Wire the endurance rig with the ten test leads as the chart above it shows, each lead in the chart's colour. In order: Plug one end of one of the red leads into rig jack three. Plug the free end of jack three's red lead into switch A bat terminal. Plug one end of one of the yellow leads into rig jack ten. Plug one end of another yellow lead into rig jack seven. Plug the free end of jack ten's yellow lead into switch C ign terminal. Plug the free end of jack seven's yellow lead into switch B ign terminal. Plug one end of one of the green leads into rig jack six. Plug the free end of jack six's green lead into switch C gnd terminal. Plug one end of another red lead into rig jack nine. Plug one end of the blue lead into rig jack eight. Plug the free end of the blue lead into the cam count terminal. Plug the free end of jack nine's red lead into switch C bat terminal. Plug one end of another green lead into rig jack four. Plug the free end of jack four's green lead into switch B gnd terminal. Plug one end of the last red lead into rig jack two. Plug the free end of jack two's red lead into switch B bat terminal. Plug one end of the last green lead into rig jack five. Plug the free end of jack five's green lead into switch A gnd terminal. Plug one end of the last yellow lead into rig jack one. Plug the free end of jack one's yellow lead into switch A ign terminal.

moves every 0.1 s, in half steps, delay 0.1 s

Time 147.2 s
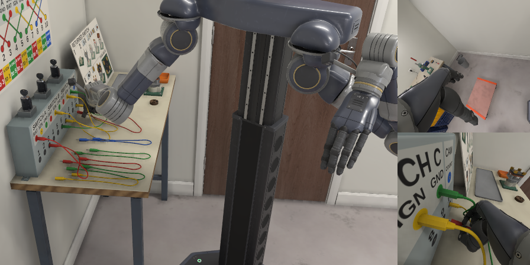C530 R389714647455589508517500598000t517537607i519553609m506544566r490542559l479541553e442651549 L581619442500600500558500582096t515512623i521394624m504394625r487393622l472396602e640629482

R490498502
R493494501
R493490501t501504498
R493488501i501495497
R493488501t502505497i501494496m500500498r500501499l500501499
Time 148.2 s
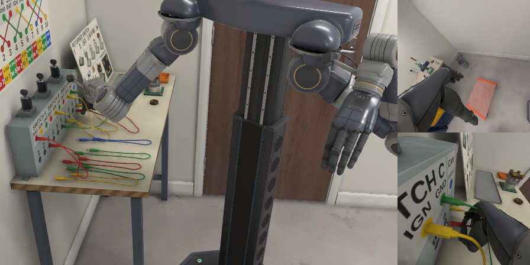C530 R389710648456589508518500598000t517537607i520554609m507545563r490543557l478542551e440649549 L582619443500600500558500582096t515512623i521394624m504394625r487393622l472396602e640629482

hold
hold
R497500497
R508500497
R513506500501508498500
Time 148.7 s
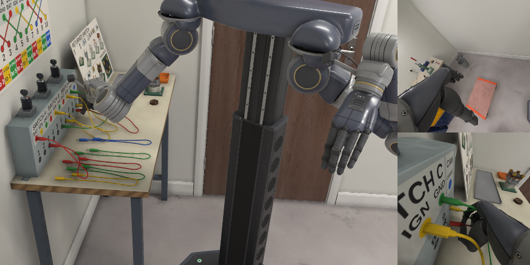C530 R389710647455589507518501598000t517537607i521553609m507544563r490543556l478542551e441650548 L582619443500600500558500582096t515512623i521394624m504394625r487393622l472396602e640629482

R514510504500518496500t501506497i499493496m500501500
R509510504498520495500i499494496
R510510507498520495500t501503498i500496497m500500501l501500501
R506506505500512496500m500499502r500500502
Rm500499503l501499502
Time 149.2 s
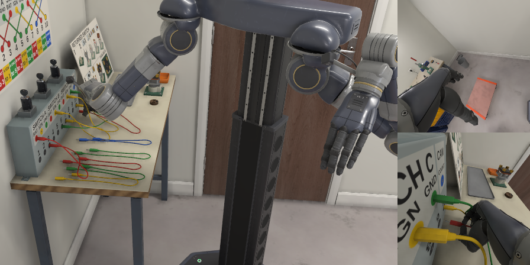C530 R392713649461591514533500595000t517537606i519553609m507545564r490543557l479541552e438647549 L581619442500600500558500582096t515512623i521394624m504394625r487393622l472396602e640629482

Rr500499502
hold
hold
R498496499498492504500
R496492498499482506500
R496490498501480507500
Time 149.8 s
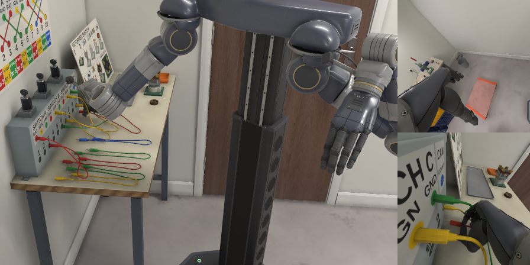C530 R391713648459590512529501596000t517536606i519553608m507544566r490542559l479540553e438648548 L581619442500600500558500582096t515512623i521394624m504394625r487393622l472396602e640629482

R496490498504480506500
R492494498502488505500
R491498500501496503500
R488500501
R488500501
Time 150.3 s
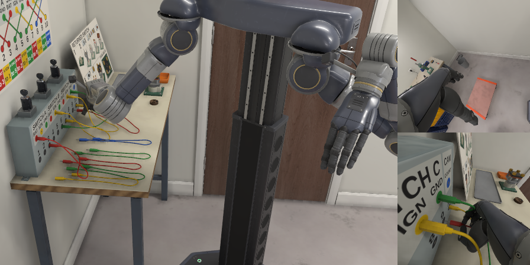C530 R389711648454589508517500598000t517536606i519553608m507544566r490542559l479540553e440650548 L581619442500600500558500582096t515512623i521394624m504394625r487393622l472396602e640629482

R491498500
R493498501
R493500501t501505498m500500501
Ri500495497m499500500
Rt502506498i501494497m500500499r499501499l500501499
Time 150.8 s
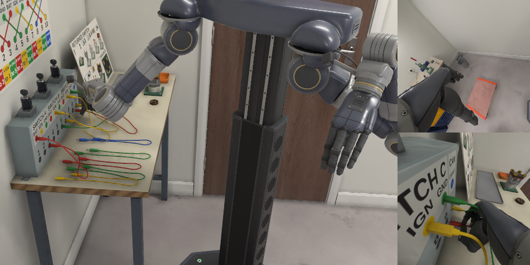C530 R388711648454589508518500598000t516537606i519553608m507544566r490542559l479540553e439649549 L582619442500600500558500582096t515512623i521394624m504394625r487393622l472396602e640629482

Rt502507497m500501498r499501498
Rt502508496i501492495l500501499
R492498498t503512494i502489493
R488498497t503512494i503488493m500500499l500500499e489488499
R482498496r500501499
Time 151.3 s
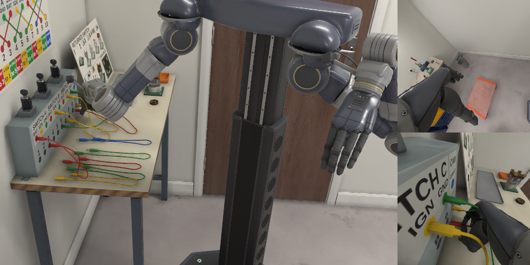C530 R387711648454589508518500598000t516538606i519553608m506545564r489543557l478542552e438648549 L582619442500600500558500582096t515512623i521394624m504394625r487393622l472396602e640629482

R481498498m500500499
R477498496
R473498496
hold
R480498495
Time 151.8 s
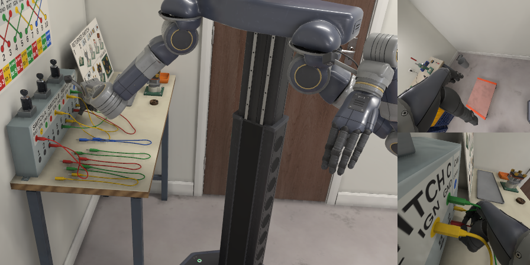C530 R385711648454589509518500598000t516538606i519553608m506545563r490543556l478542551e437647549 L582619442500600500558500582096t515512623i521394624m504394625r487393622l472396602e640629482

R496498498
R507498499
R507498499
hold
hold
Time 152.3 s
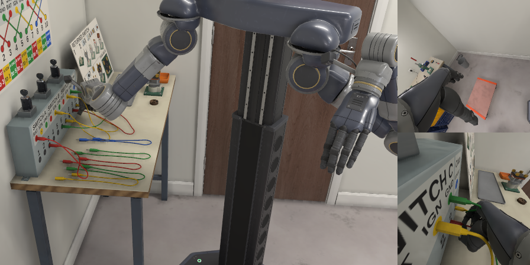C530 R385711647454588508517500598000t517538606i519552608m506545563r490543556l478542551e438647548 L581619443500600500558500582096t515512623i521394624m504394625r487393622l472396602e640629482

R504498500
hold
Rt502508496i502494495m500500502r500499501l500500501
Rt501500499i500502498m500497505r500499504l501498505
Rt501495500i499508499m500499509r501496507
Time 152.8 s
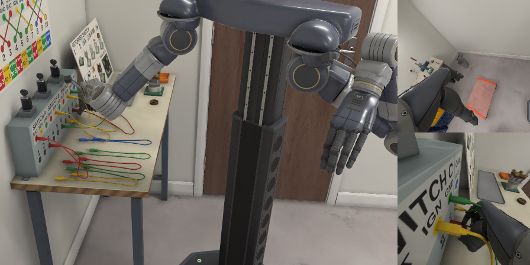C530 R385711647454589508517500598000t517537606i520554608m506544565r490542558l478541553e438647549 L581619443500600500558500582096t515512623i521394624m504394625r487393622l472396602e640629482

Rt500494500i498509500m500501507r500498507l501498506
Rm500501506r500499505
R500500500t500498500i499502500m500500502r500500502l500500502
Rm500500501r500500502l500500501
Rm500500501r500500501
hold
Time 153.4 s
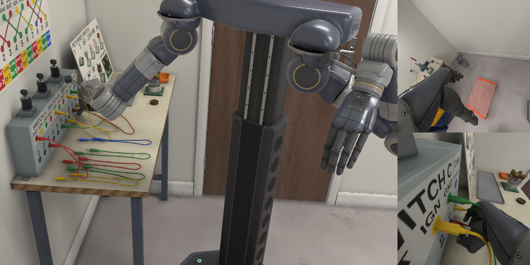C530 R386711647454589508518500598006t518532606i518562608m506544574r490540566l479539559e438647548 L581619442500600500558500582096t515512623i521394624m504394625r487393622l472396602e640629482

R504498502
R510496502
R515492500
R522482499
R524474500
R517482501
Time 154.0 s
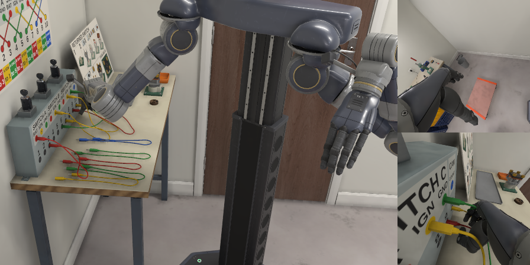C530 R389708647454588508518500598006t518532606i518562608m506544574r490540566l479539559e440649546 L581619442500600500558500582096t515512623i521394624m504394625r487393622l472396602e640629482

hold
hold
hold
R513478501t500505500i501495500
R522452499498498499500
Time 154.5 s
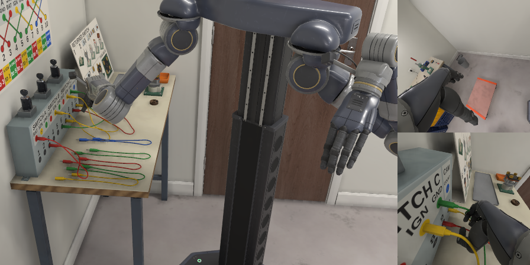C530 R391705647454589508518500598004t518533606i518561608m506544574r490540566l479539559e441649545 L581619443500600500558500582096t515512623i521394624m504394625r487393622l472396602e640629482

R518426490499494497500i501495500
R508416477499488497500i500495500
R504440447500486496500t500501500i500495500e514492456
R504474418500488496500t500501500i500495500e533498434
R503496402500488496500t500502500i501495499e551504427
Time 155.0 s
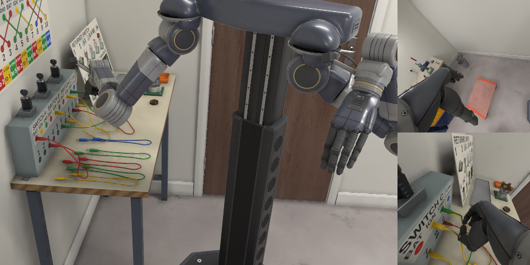C530 R394689635456590504508500600000t518537606i519553608m507544575r490540566l479539559e445648535 L581619443500600500558500582096t515512623i521394624m504394625r487393622l472396602e640629482

R505506399500486496500t500504500i500498500e559504428
R506510400499486497500t500504500
R507514402499488497500t500505500
R507522404500488496500t500502498i500497498m500500499r500500499
R505536412498488495500i501497498m500500497r500500498l500501498
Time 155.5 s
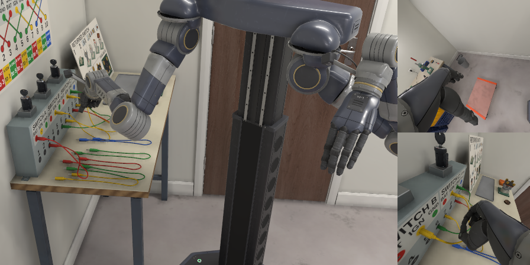C530 R396692608459591500496499600000t517540607i519552609m507544574r490540566l479539559e462647517 L581619442500600500558500582096t515512623i521394624m504394625r487393622l472396602e640629482

R502564444498488495500t501502498r500500497l501500498
R500588476500486496500m500500497r500500497l501500497
R500588496500486496500m500500497r500501498l500501498
R499574502498488495500t500504498i500495497r500501498
R501550503500488496500t501508496i502491495m500500498r500501498l500501499
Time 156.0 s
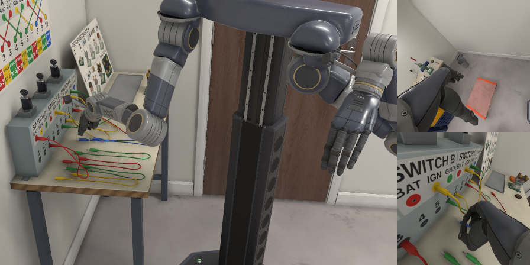C530 R396712599463593494484500599000t518540606i519551608m507544569r490541562l478540556e471653518 L581619442500600500558500582096t515512623i521394624m504394625r487393622l472396602e640629482

R501528503499488497500t501511494i502489493m500500497r500500497l500501498
R500512500499492497500m500500497r500500497
Ri502490493m500500497l500501498
R501500503m500500497r500501498l500501498
Rr500501498l500501498
